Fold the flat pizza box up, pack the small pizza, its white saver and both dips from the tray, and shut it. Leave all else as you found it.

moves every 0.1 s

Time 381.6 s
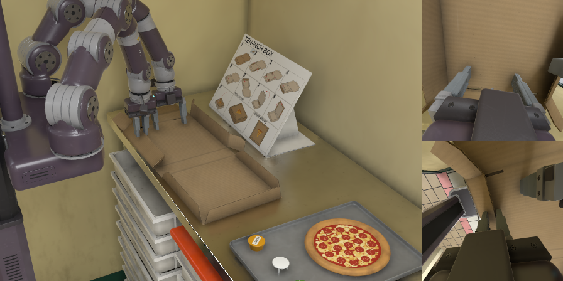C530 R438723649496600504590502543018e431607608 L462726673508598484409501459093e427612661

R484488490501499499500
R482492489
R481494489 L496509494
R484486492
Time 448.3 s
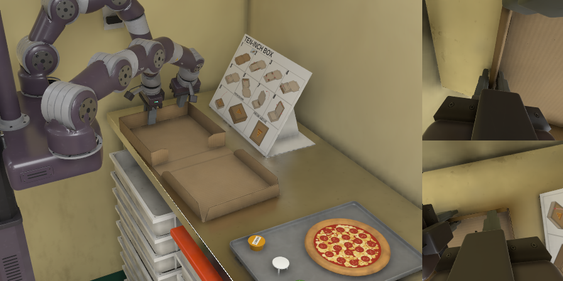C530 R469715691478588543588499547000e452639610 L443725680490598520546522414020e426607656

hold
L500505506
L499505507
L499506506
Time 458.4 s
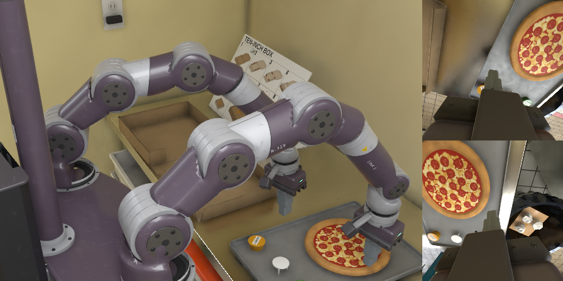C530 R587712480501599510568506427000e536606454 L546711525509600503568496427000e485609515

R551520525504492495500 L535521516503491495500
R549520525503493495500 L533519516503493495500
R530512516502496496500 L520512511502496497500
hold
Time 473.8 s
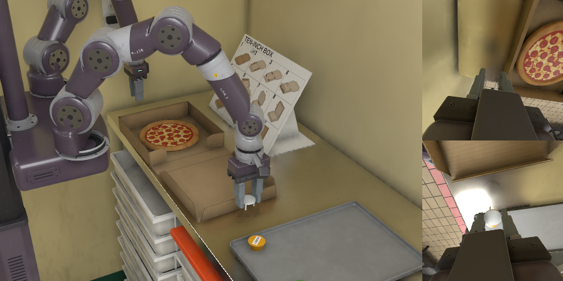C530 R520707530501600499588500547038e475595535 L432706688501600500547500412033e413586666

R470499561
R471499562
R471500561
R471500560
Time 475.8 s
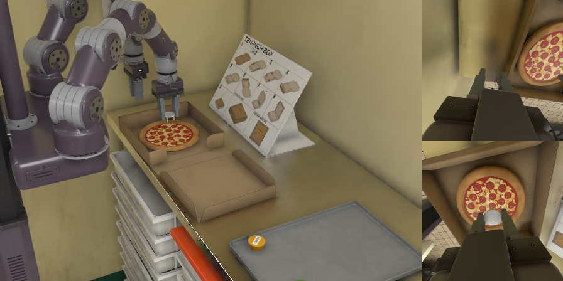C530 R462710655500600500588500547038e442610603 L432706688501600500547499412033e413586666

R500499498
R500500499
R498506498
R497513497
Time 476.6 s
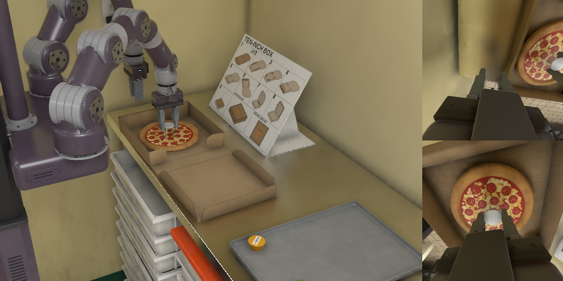C530 R461720655500600500588500547038e443616606 L432706688501600500547500412033e413586666

R499505498
R499500499500499500512
hold
hold
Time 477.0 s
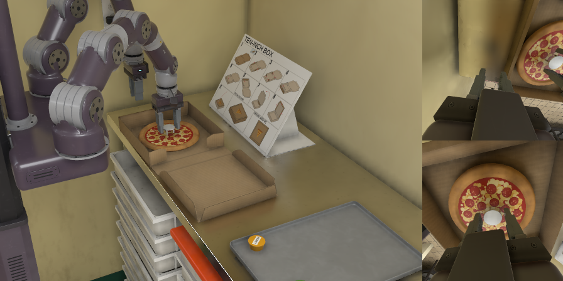C530 R461722655500600500588500548050e443617606 L432706688501600500547500412033e413586666

hold
R500497498
R499489498
R499480498
R499472499
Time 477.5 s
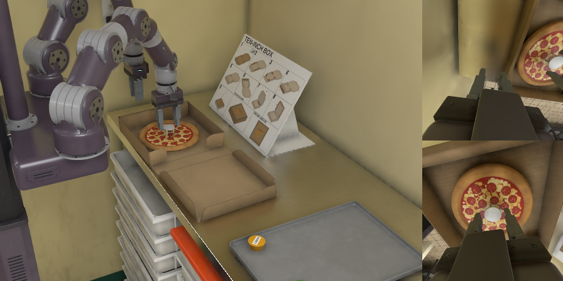C530 R461717654500600500588500548050e443614605 L432706688501600500547500412033e413586666

R502469495500500500503
R511476474
R521486453
R525494442500501500500
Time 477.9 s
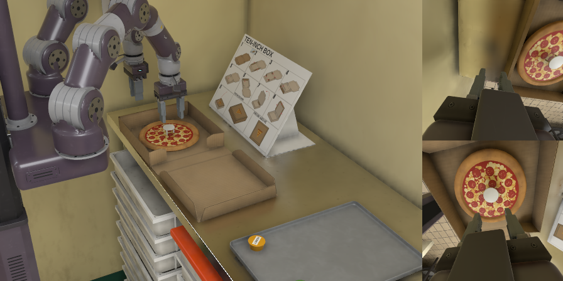C530 R466707644500600500588500548053e445602597 L432706688501600500547499412033e413586666

R527498438
R527499438500500500500
R527500439500500499503
R527500438
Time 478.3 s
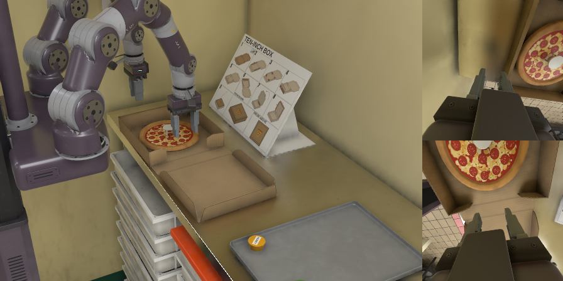C530 R478707618501600502588499547056e452594583 L432706688501600500547499412033e413586666

R527500438500500499500e519488470 Le500501500
R527500439500500498500
R528500438500500497503
R527500438500500497500
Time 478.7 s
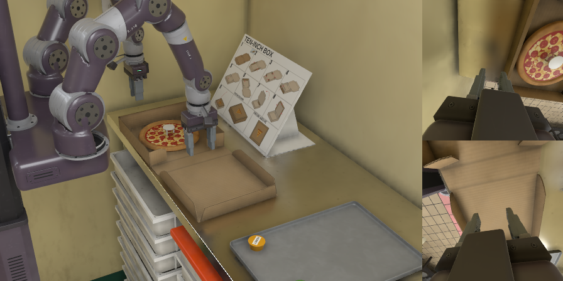C530 R491707591503600504588496547059e460590568 L432706688501600500547499412033e413586666

R528499438499500496500
R528500438498500496500
R528500438498500496504
R528500438498500496500
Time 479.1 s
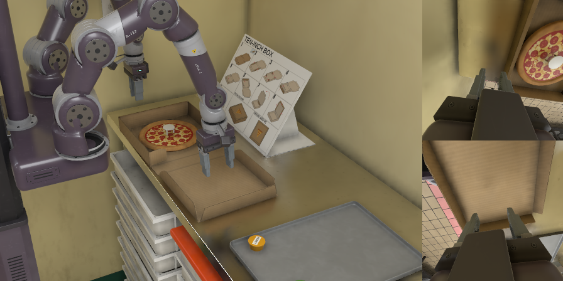C530 R504707565508600504588492547063e466589553 L432706688501600500547500412033e413586666

R528500438498500496500
R528500438497500496500
R528499437496501496500
R528500438496501496500
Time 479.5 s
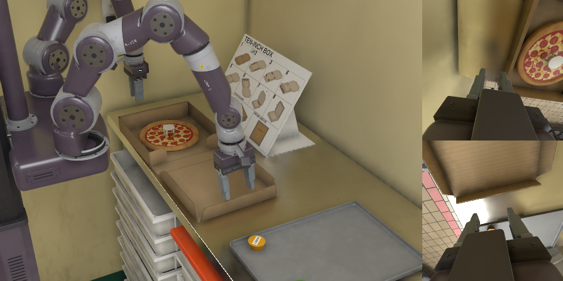C530 R516707538513599501587488547063e471591537 L432706688501600500547500412033e413586666

R528500438496500496503
R528499437496500497500
R528499437496501497500
R528500438496501497500
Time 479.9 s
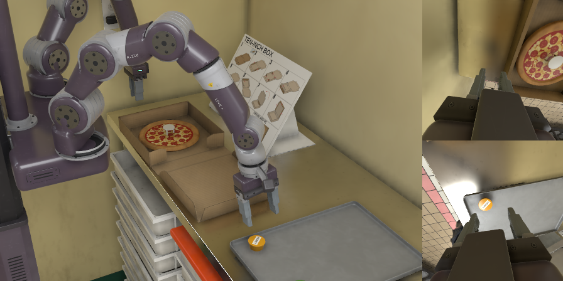C530 R529707511517599497587487547066e476597523 L432706688501600500547500412033e413586666

R528500438496501497500
R528500437496501498500
R526502439496501498500
R523516447496500497500
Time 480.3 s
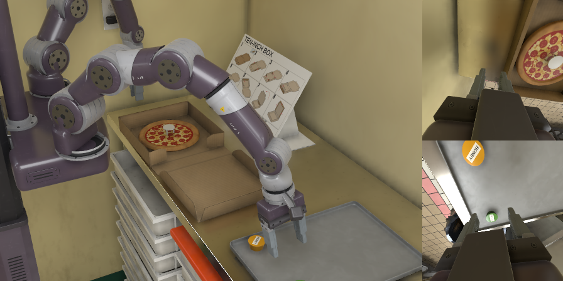C530 R542708484519598493587487547066e481608510 L432706688501600500547500412033e413586666

R518527459496500498500
R510520477
R503507492
hold
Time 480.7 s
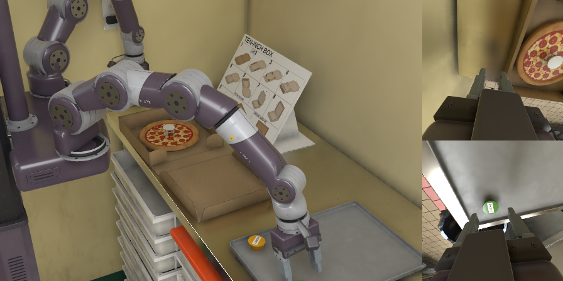C530 R547716473520597490587487547066e484620504 L433706687501600500547500412033e413586666

hold
R499499501500500499500
hold
R499505500
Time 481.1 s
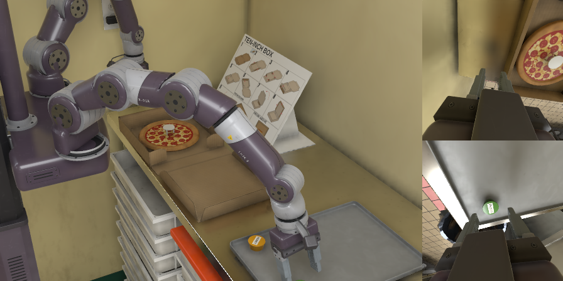C530 R547716473521597490587486547066e484620504 L432706688501600500547500412033e413586666

R499516499
R500521499
R499520500
R499513501500500500493
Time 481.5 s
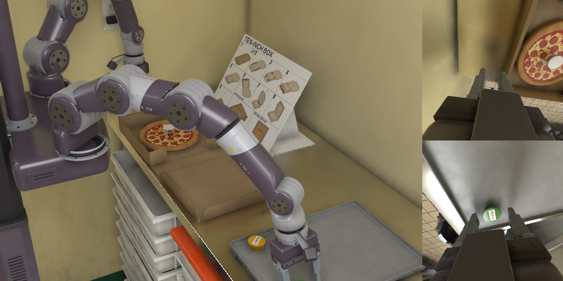C530 R547724473521597490587486547066e485626503 L432706688501600500547500412033e413586666

R499506501
R499502501500500500477
hold
hold
hold
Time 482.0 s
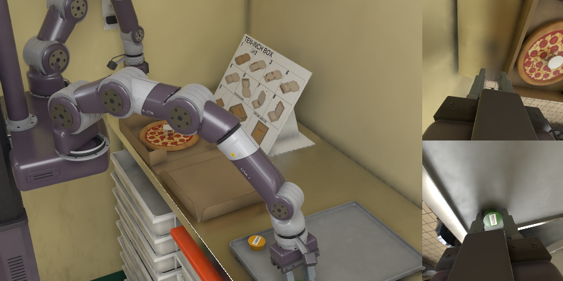C530 R547726473520597490587487547041e486628503 L432706688501600500547500412033e413586666

R499499500500500499493
R499499500500500499504
R498496500
R498490500
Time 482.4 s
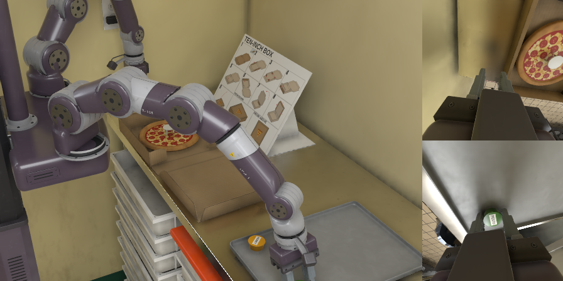C530 R547726473521597490587486547041e485627503 L432706688501600500547500412033e413586666

R498475503499499501500
R495454510499497501500
R490452526499495501500
R484469545499494501500
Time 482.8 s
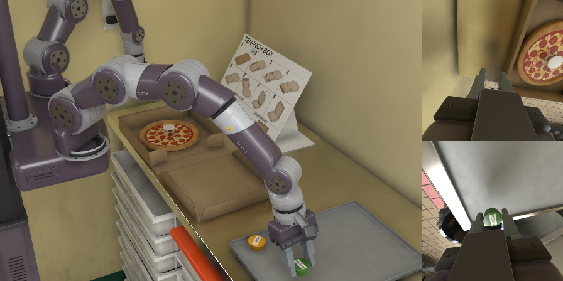C530 R545711478521597489585487551041e482613508 L432706687501600500547500412033e413586666

R480486558499494501500
R479495563500494501500
R479498563501493501500
R478499563501493501500
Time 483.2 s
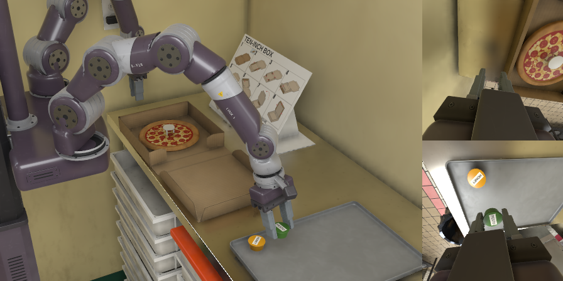C530 R538707501522597489581488558041e478600522 L432706688501600500547500412033e413586666

R478499563501493500500
R478499563501493500500
R478499564501493500500
R478499564501493500500
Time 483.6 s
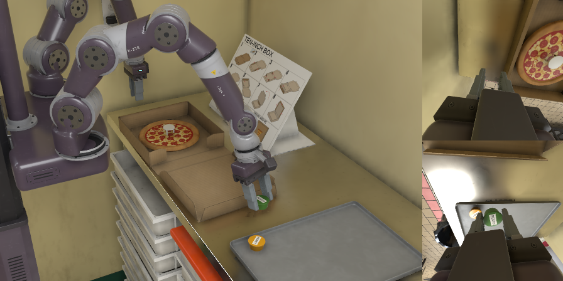C530 R528707528523597491574488566041e473594537 L432706688501600500547500412033e413586666

R478500564502493501500
R478500564502493501500
R478500563502493500500
R478500564502493500500
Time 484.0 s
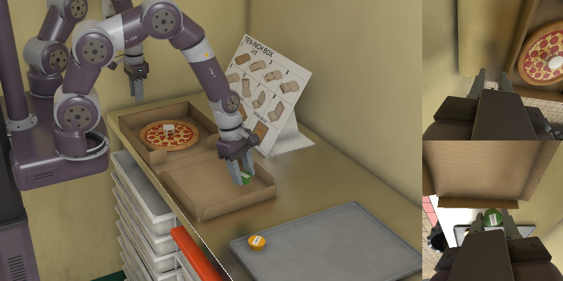C530 R518707560524597495566488574041e467593552 L432706688501600500547500412033e413586666

R478500564502493501500
R477500563502493501500
R478500563502493501500
R478500563502493501500
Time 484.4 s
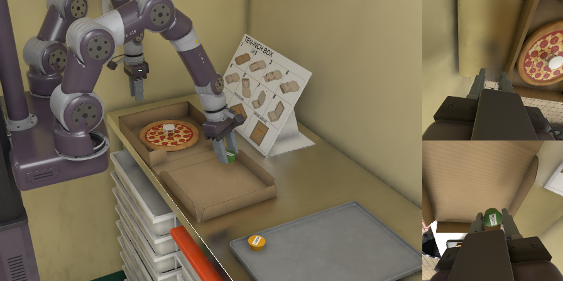C530 R509707588524597498558487580041e462594567 L432706688501600500547500412033e413586666

R478500563502492501500
R478500563502493500500
R478499563501493500500
R478499563501493500500
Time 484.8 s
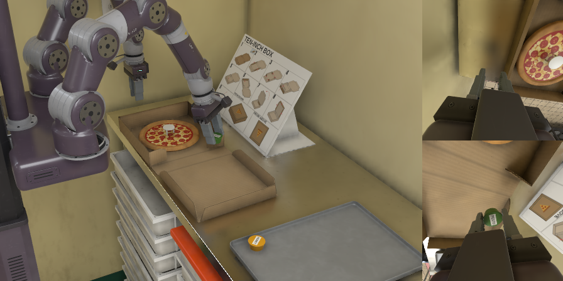C530 R500707612523597501550487585041e456597581 L432706688501600500547500412033e413586666

R479504561501493500500
R481511557501494500500
R485512542501496500500
R493506518
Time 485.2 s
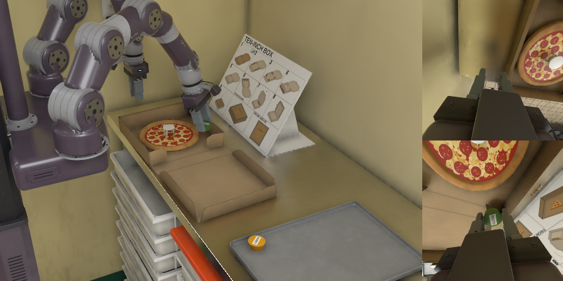C530 R491710639523597503542487590041e452607594 L432706688501600500547500412033e413586666

R498501503
R499499499
hold
R499506501
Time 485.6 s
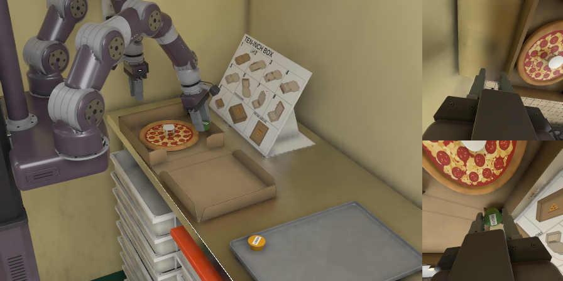C530 R491711640523597504541486590041e452607594 L432706688501600500547500412033e413586666

R500520502
R500528502
R500528501
R500522499
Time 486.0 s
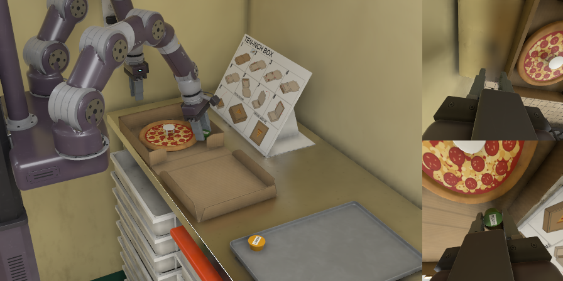C530 R491722642523597503542487590041e453615598 L432706688501600500547500412033e413586666

R499514498
R499507499
hold
R499500499500499500513
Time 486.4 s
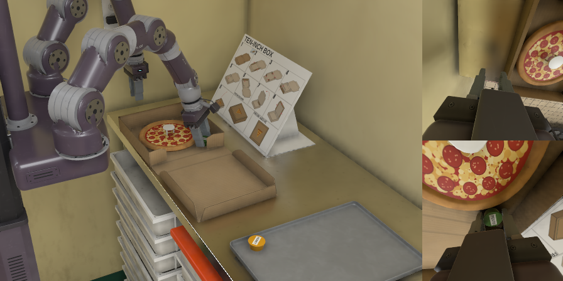C530 R491726642523597504541486590041e454619599 L432706688501600500547500412033e413586666

hold
R500498498
hold
R500494499
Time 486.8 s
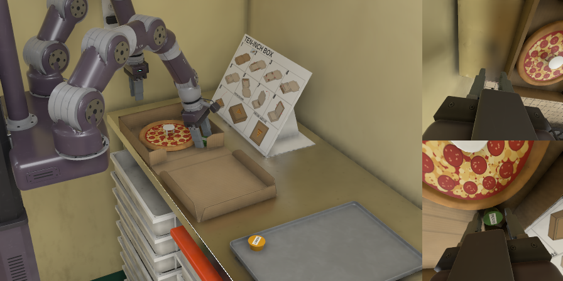C530 R491726641523597504541487590054e454618599 L432706688501600500547500412033e413586666

R499485499
R499476499
R499469499
R502467488500502501500
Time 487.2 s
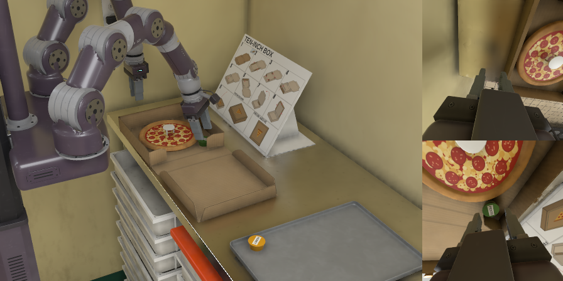C530 R491716642523597504541486590054e452611596 L432706688501600500547500412033e413586666

R507468469500505502500
R512476453500507502503
R515489442499508502500
R516498436499509503500
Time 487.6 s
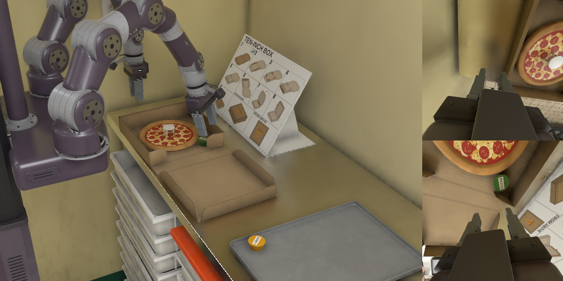C530 R495707627521598503548487587057e455599585 L432706688501600500547499412033e413586666

R516500435499509503500
R516500435499509503504
R515500435498509503500
R516499435498509503500
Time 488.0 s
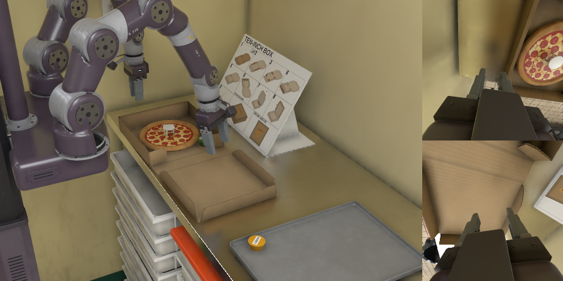C530 R502707599517599500559489580061e461594571 L432706688501600500547499412033e413586666

R516500435499509503500
R516500435499509503503
R516500435499509503500
R515500436499509503500
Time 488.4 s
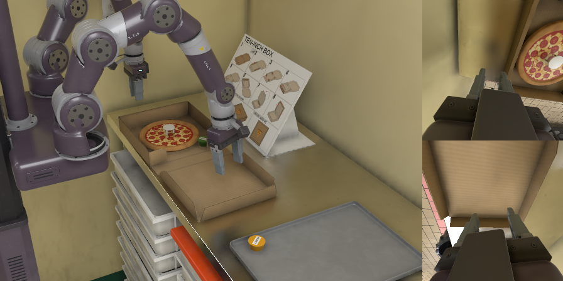C530 R510707571512599498570493571064e468592556 L432706688501600500547499412033e413586666

R515500436499509503500
R515500436500509503500
R515500436500509504500
R516500436500509504503
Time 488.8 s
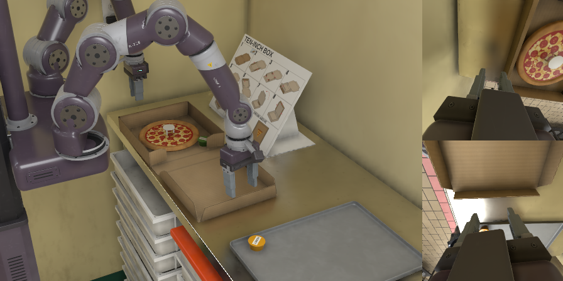C530 R518707541505600498580497560064e473594540 L432706688501600500547500412033e413586666

R516500436501509503500
R514509442501509502500
R511523451501508502500
R508525466501505501500
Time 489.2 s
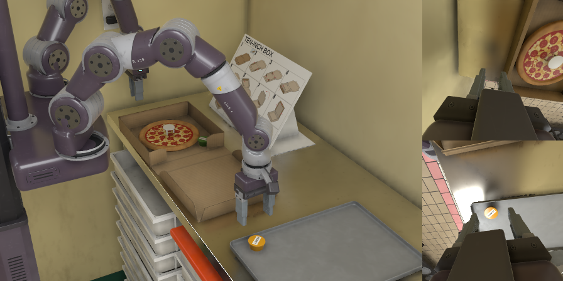C530 R525712516500600500587499549067e479602525 L432706688501600500547500412033e413586666

R503514484
hold
hold
R498499501499501500500
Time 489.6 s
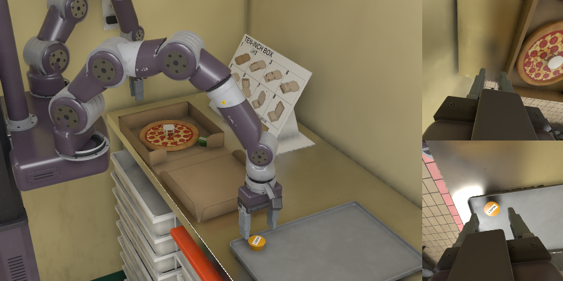C530 R526716512500600501588499548067e481605522 L432706688501600500547500412033e413586666

R499499500
hold
R499506499
R498517500
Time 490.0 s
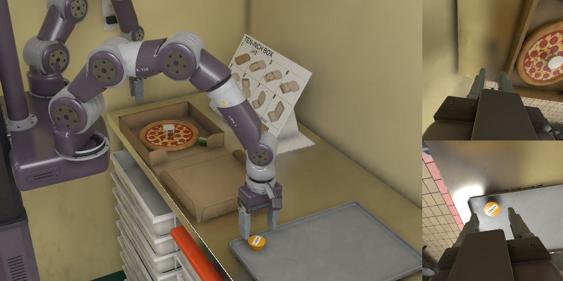C530 R526716512500600500588500547067e482606522 L432706688501600500547500412033e413586666

R498521501
R498519500
R498513500500500499493
R499507500
